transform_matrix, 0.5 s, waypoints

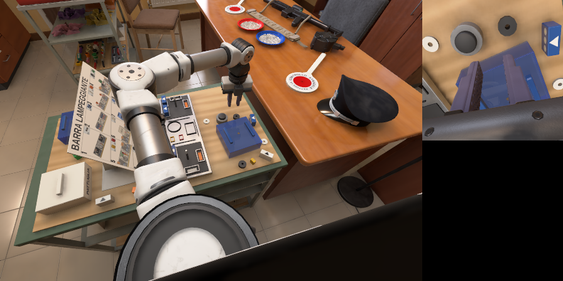R 756 -256 128, 0 1 -100, -13 -99 -1, 26. Base. Camera 239 -18 669, 54 -15 -83, -26 -97 0
matrix: 0.992 -0.128 0.001 0.756 -0.128 -0.992 0.007 -0.256 0.000 -0.007 -1.000 0.128; gripper: 0.026
base: 0.000 0.000 0.000

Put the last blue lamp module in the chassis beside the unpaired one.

matrix: 0.986 -0.168 0.000 0.724 -0.168 -0.986 0.007 -0.345 -0.002 -0.007 -1.000 0.084
